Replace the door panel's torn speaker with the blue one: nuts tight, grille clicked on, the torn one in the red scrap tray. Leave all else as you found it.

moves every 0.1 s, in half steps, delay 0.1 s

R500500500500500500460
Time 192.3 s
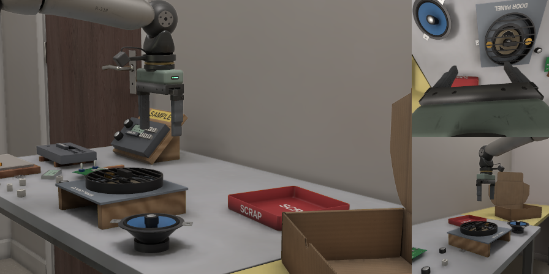C509 R472553605500600500440500580110e391486565

R494506506500512500460
R482514512500530500460
R470522521500558500460
R459530531500586500500
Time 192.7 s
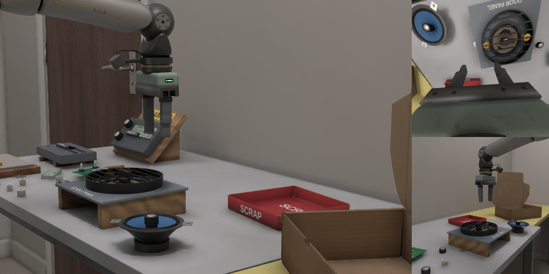C509 R469556607500600500453500588049e391486564

R453536536500604500500
R452538538500610500500
R452538538500610500500
R451538535500608500500
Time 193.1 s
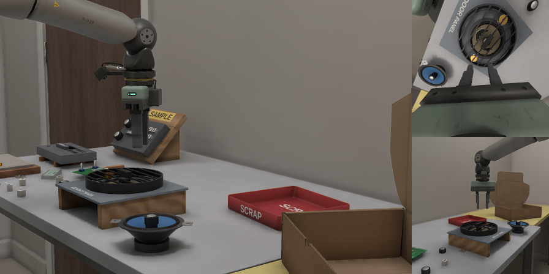C509 R459564615500600500529500596033e387486564

R457532530500592500500
R468524524502566501500
R481514514503538499500
R492506505500514500500
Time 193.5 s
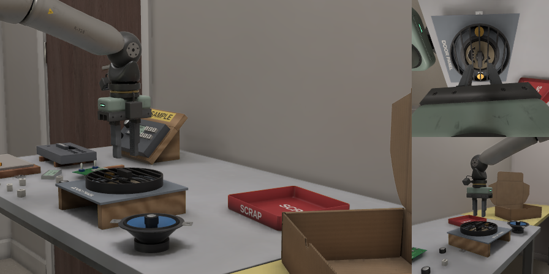C509 R451570621500600500578500563033e386486564

R499500502
R502500501500500500500
hold
R500506500
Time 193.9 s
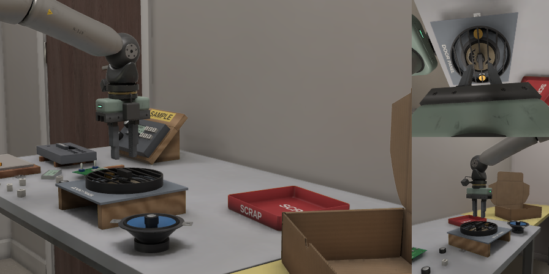C509 R451570621500600500580500560033e385485564

R500516500
R500528500
R500534500
R501532503
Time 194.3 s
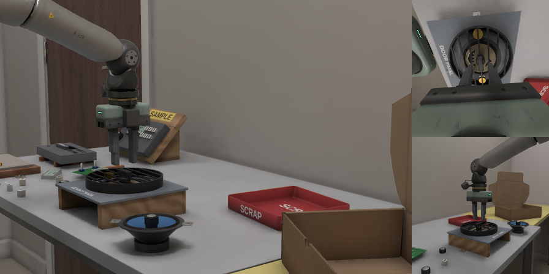C509 R451575621500600500580500560033e386486565

R499524502
R500516500
R500510500
hold
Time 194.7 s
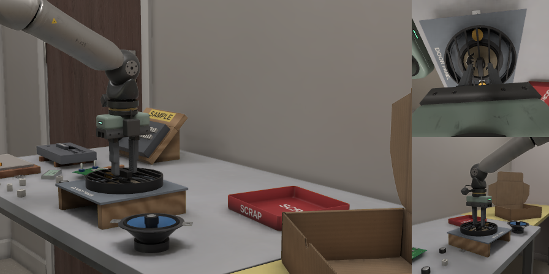C509 R451579621500600500580500560033e388486566

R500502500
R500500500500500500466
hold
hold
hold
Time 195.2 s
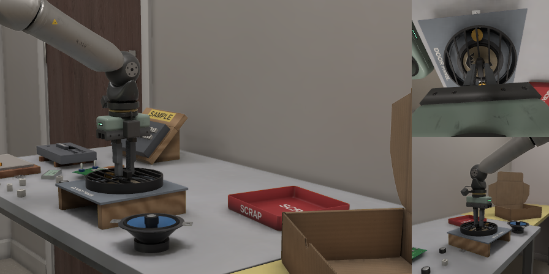C509 R451580621500600500580500560012e388486567

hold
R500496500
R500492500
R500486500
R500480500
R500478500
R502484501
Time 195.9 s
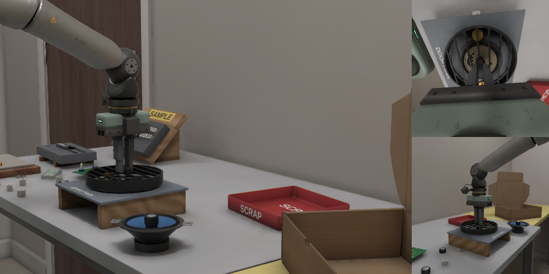C509 R451577621500600500580500560012e387486566

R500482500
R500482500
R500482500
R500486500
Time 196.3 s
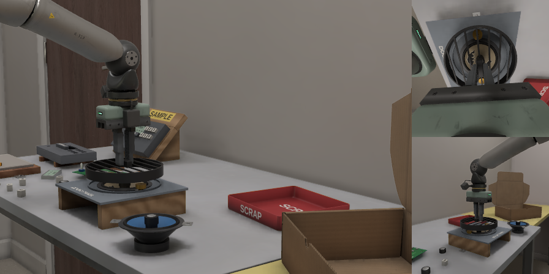C509 R451573621500600500580500560012e386486565

R500490500
R500494500
hold
hold
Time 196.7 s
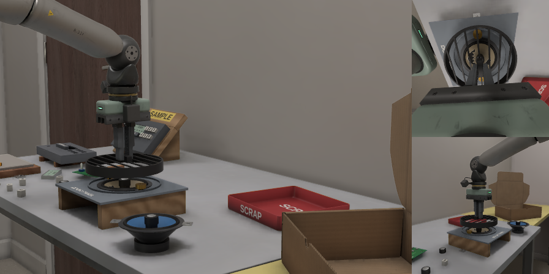C509 R451571621500600500580500560012e386486565

R502500501
R512500508
R526500519
R547500537
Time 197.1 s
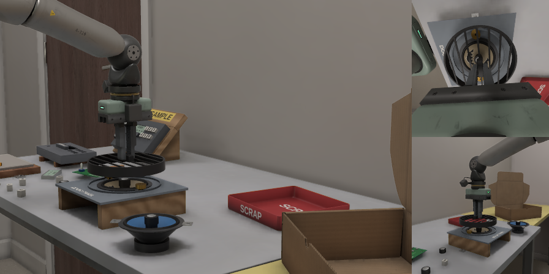C509 R453571623500600500580500560012e387486565

R566500552
R580502561
R585500564
R585500567
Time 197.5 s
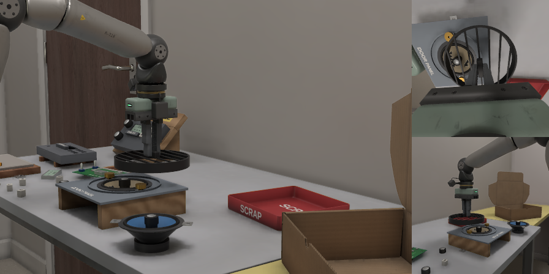C509 R468571634500600500580501560012e399489576

R584502566
R581508562
R573520556
R547550537
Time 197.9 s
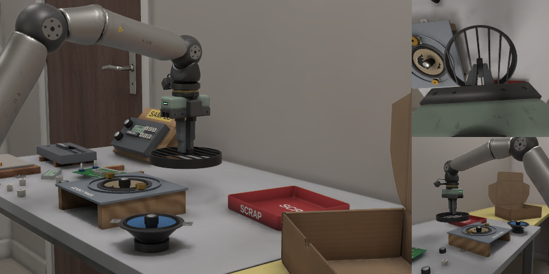C509 R486572648500600499580501560012e415500589

R522578517
R507582504
R502570501
R497550501
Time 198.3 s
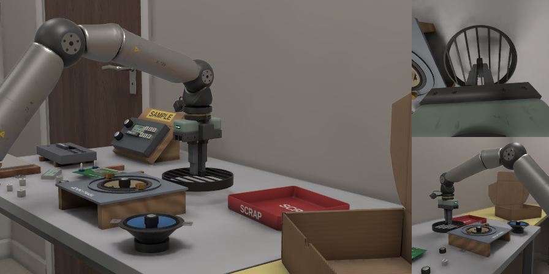C509 R491588652500600500580500560012e423507596

R497534501
R498520499
R501512498
R500504500
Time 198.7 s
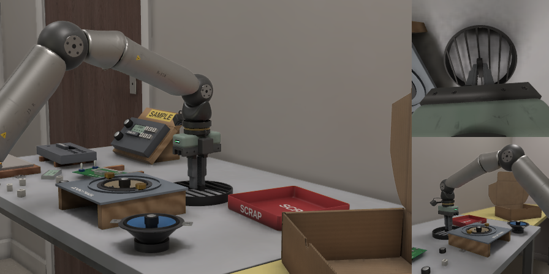C509 R491594652500600500580500560012e424508597

hold
hold
R500504500500500500521
hold
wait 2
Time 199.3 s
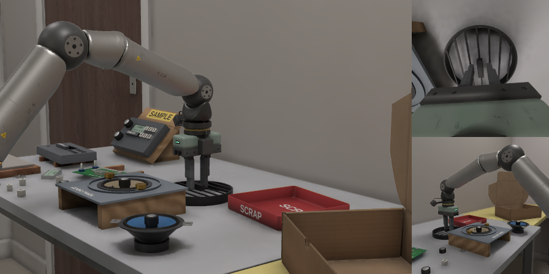C509 R491595652500600500580500560033e424508597

R500494500
R500482500
R500458500500502500500
R498434499500508500503
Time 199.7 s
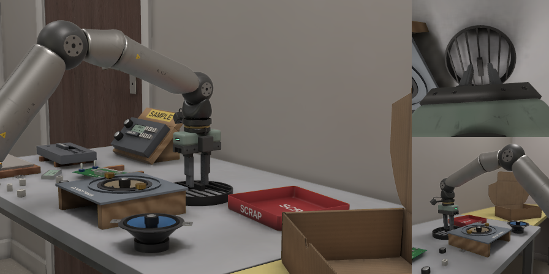C509 R491592652500600500580500560033e424508597

R484430495500516500500
R463446488500528500500
R438468479500542500500
R417486473500554500500
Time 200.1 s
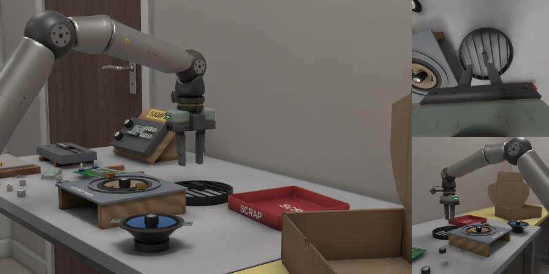C509 R485579650500600500589500546036e418503594

R406496468500566500500
R406500468500574500500
R405498467499576502500
R405498467499572502500
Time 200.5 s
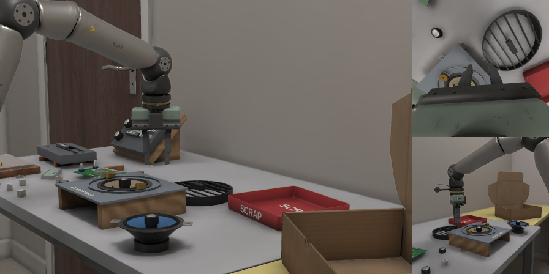C509 R465578643501600500600499496036e403493586

R409500468500560500500
R417500470500548500500
R431500477499536502500
R453500484499522502500
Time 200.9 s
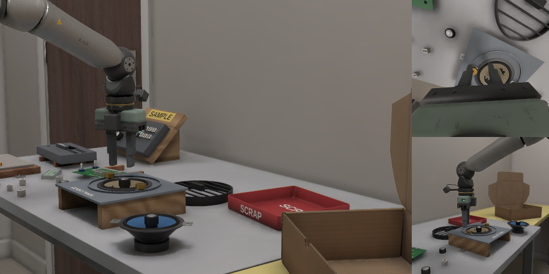C509 R445578637500600500589500455036e390487575

R475500491500512500500
R491500496
R497500501
hold
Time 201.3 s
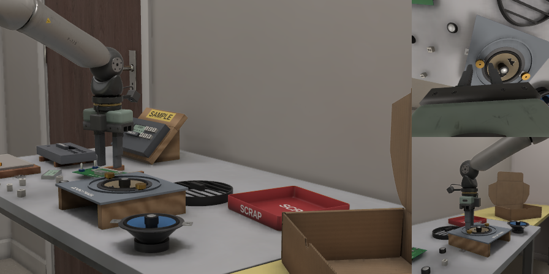C509 R440578635501600500585500448036e386486570

hold
R500510500
R500520500
R500524500
R500520500
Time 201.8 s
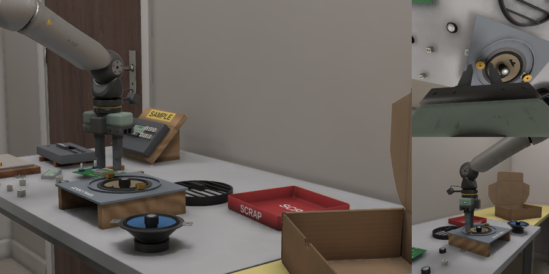C509 R440580635500600500586500448036e387486571

R500514500
R500510500
hold
hold
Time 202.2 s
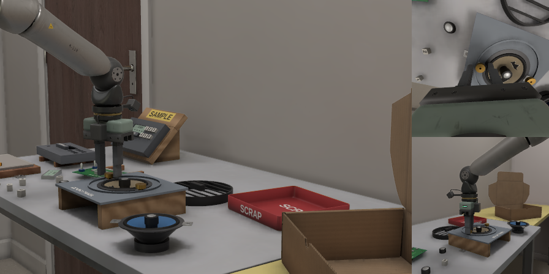C509 R440584635500600500586500448036e387487572

R500500500500500500464
hold
hold
hold
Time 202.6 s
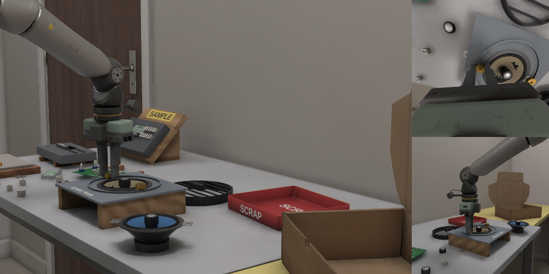C509 R440584635500600500586500448021e387487572

R500500500500496500500
R500500500500478500500
R500500500500456500500
R500500500500428500500
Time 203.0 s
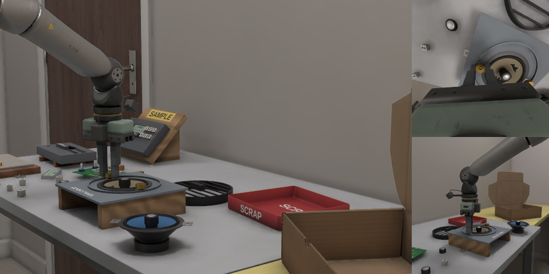C509 R440584635500600500591500459021e387487572

R500500500500406500500
R500500500500398500500
R500500500500396500500
R500500500500398500500
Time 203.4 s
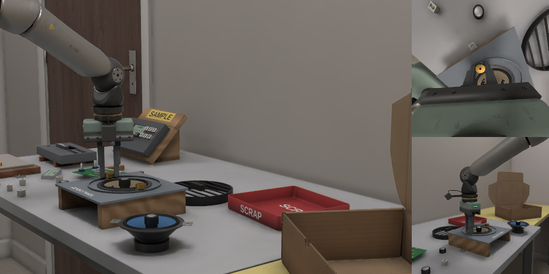C509 R440584635500600500596500527021e388487572

R500500500498396499500
R500500500498396499500
R500500500500398500500
R500500500500396500500
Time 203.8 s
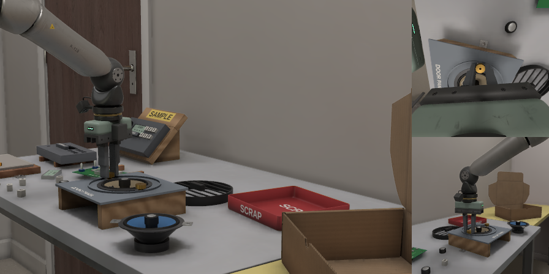C509 R440584635500600500549500587021e388487572

R500500500500396500500
R500500500500396500500
R500500500500396500500
R500500500500398500500
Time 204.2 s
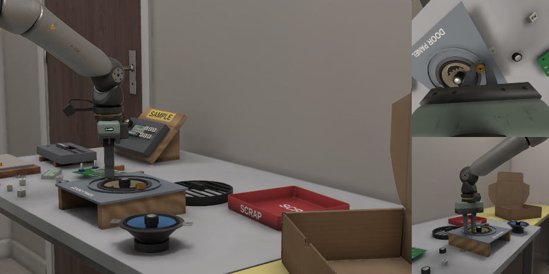C509 R440584635500600500473500596021e388487572

R500500500500398500500
R500500500500396500500
R500500500500396500500
R500500500500396500500
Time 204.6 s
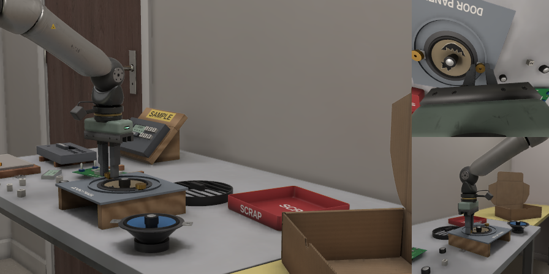C509 R440584635500600500413500549021e389487571

R500500500500396500500
R500500500500396500500
R500500500500396500500
R500500500500396500500
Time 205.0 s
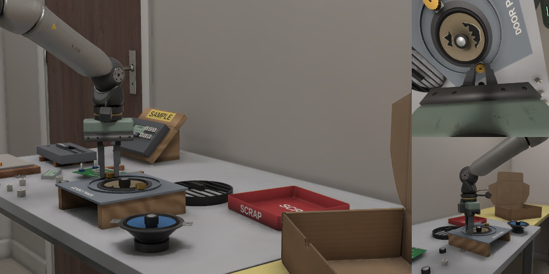C509 R440584635500600500404500473021e389487571

R500500500500396500500
R500500500500398500500
R500500500500398500500
R500500500500396500500
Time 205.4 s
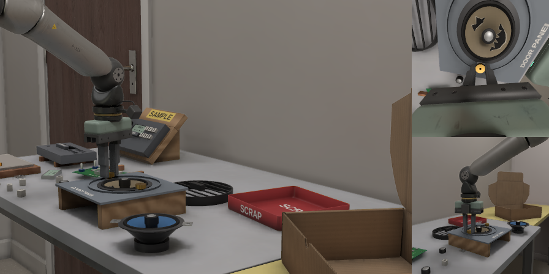C509 R440584635500600500450500413021e390487571

R500500500500396500500
R500502500500396500500
R500502500500404500500
R500502500500432500500
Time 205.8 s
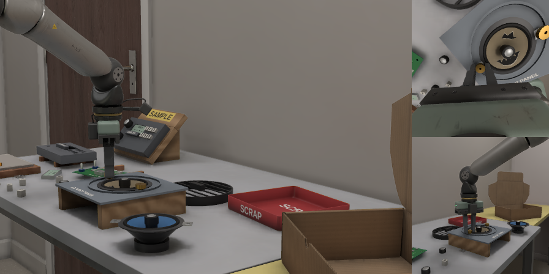C509 R440584635500600500526500403021e390487570

R500502500500464500500
R500502500500480500500
R500502500500482500500
R500502500500482500500
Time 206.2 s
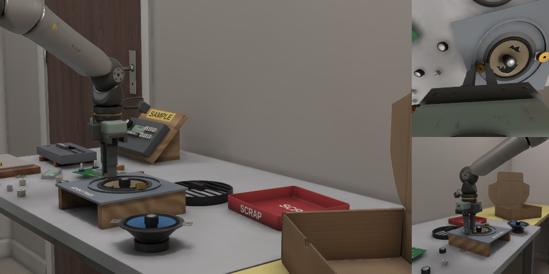C509 R440584635500600500552500415021e390487570

R500502500500482500500
R500502500500484500500
R500502500500484500500
R500502500500482500500
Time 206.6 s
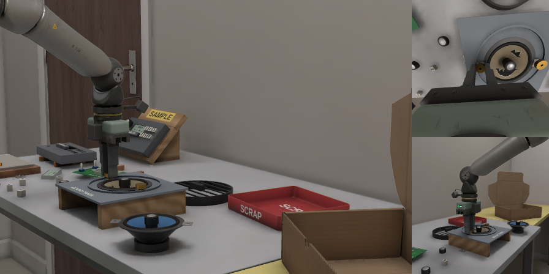C509 R440584635500600500563500422021e390487570

R500502500500482500500
R500502500500484500500e516502489
R500504500499484502500e531502482
R500504500499484502500e538504477
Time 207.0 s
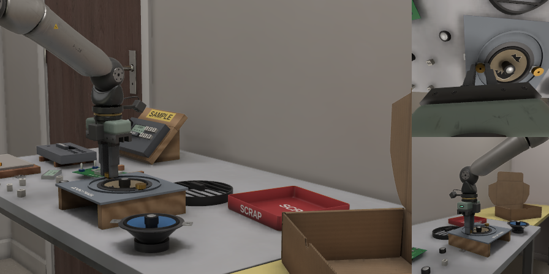C509 R440584635500600500573500431021e391487569

R500502500500484500500e538504474
R500502500500486500500e536506478
R500502500500486500500e533506478
R500502500500486500500e532508480
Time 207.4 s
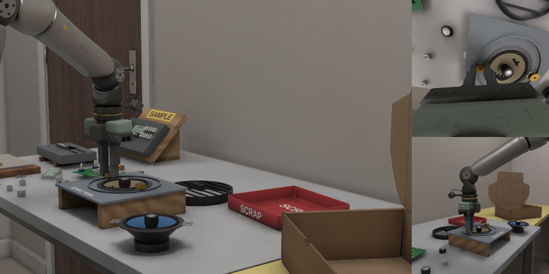C509 R440584635500600500581500441021e399488564

R500502500500486500500e532508480
R500500500500490500500e524506485
Re513504491
hold
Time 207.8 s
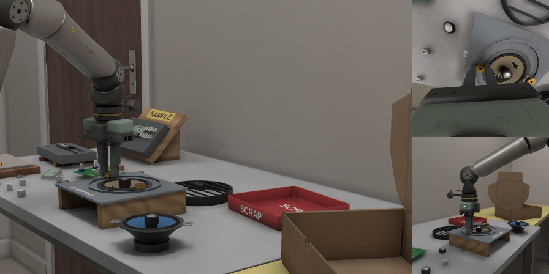C509 R440584635500600500586500448021e405489560

hold
hold
R500500500500500500510
hold
hold
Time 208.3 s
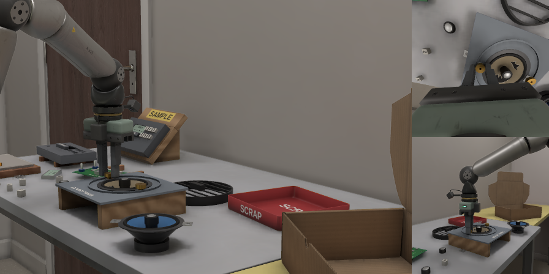C509 R440584635500600500586500448031e405489560

hold
R500500500500512500500e504500498
R500500500500532500500e505500496
R500502500500558500500
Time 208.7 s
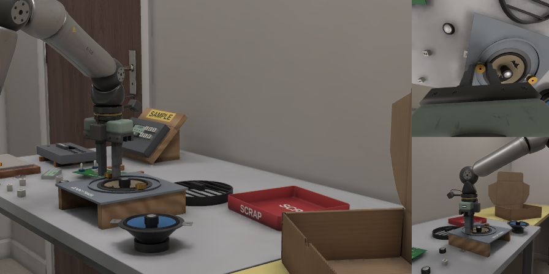C509 R440584635500600500582500442031e405489560

R500502500500584500500
R500500500500598500500
R500498500500602500500
R500500500500604500500
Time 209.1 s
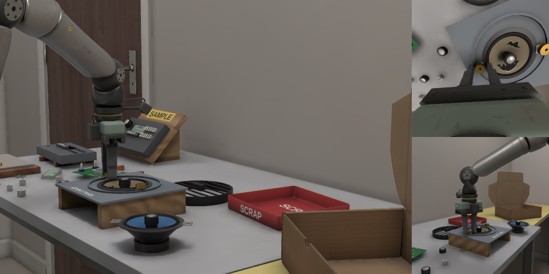C509 R440584635500600500531500405031e402488562

R500500500500604500500
R500500500500604500500
R500500500498602499500
R500500500500602500500
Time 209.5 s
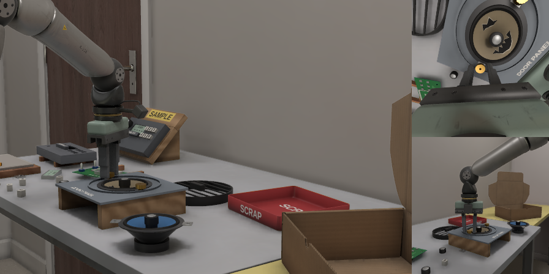C509 R440584635500600500454500411031e398488564

R500500500500604500500
R500500500500604500500
R500500500500604500500
R500500500500602500500
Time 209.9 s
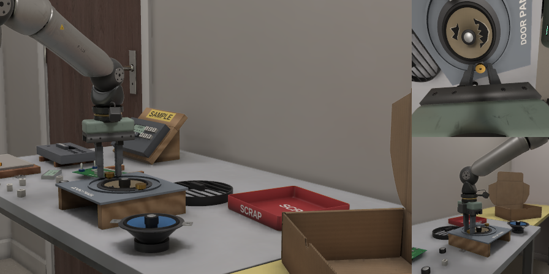C509 R440584635500600500405500469031e396487566

R500500500500604500500
R500500500500604500500
R500500500499604502500
R500500500499602502500
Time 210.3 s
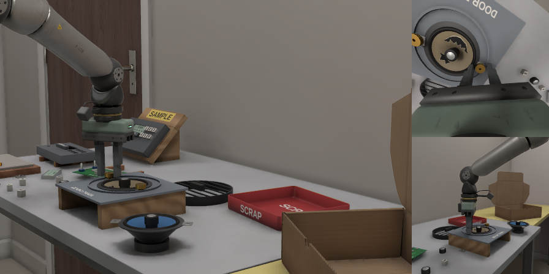C509 R440584635500600500411500546031e394487567

R500500500500604500500
R500500500501604498500
R500500500500602500500
R500500500500604500500
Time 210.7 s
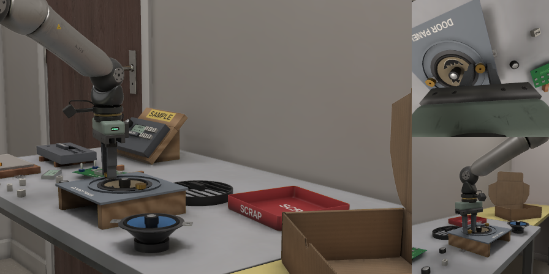C509 R440584635500600500469500595031e393487568

R500500500500604500500
R500500500500602500500
R500500500500604500500
R500500500500604500500
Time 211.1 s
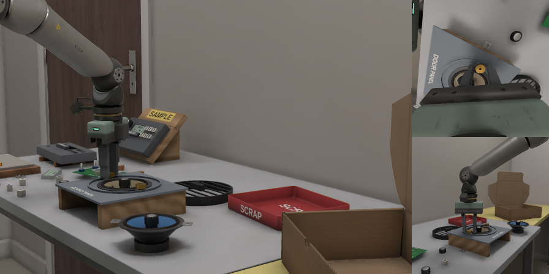C509 R440584635500600500545500589031e393487568

R500500500500602500500
R500500500500604500500
R500500500500604500500
R500500500500604500500
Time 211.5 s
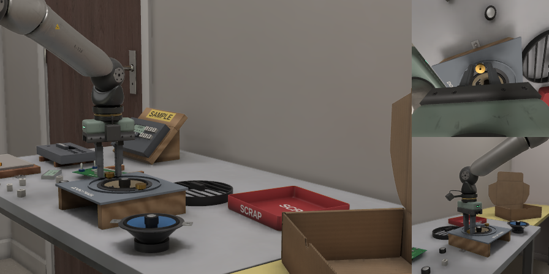C509 R440584635500600500595500531031e392487569

R500500500500604500500
R500500500501582498500
R500500500500546500500
R500500500500522500500
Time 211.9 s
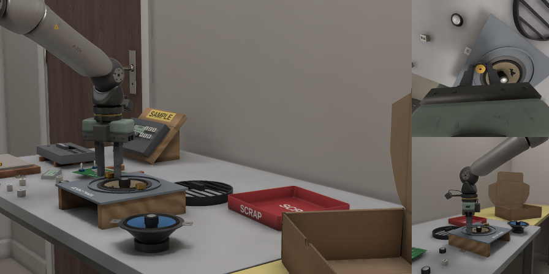C509 R440584635500600500594500466031e391487569

R500500500500514500500
R500500500500512500500
R500502500500512500500
R500502500498512499500
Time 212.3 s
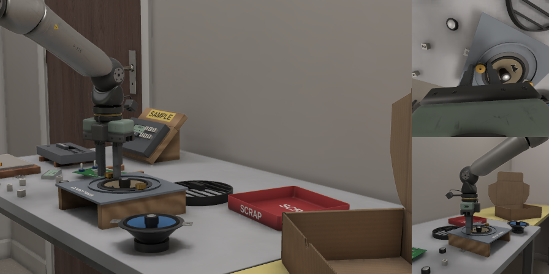C509 R440584635500600500589500455031e391487569

R500500500498512499500e488500511
R500498500500510500500
hold
hold
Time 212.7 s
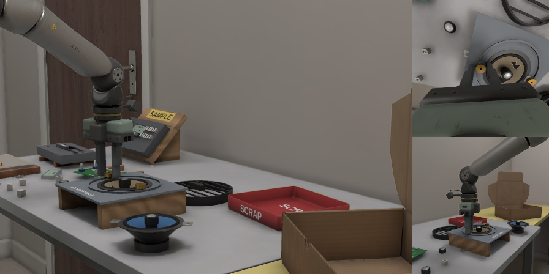C509 R440584635500600500586500448031e390487571

R502502501500500500469
hold
R500500500
hold
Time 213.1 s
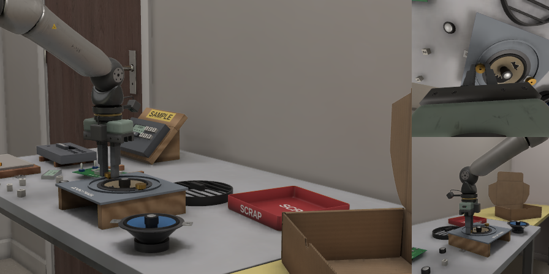C509 R440584635500600500585500448021e390487571

hold
R500500500500486500500
R500500500500464500500
R500500500500438500500
R500500500500414500500
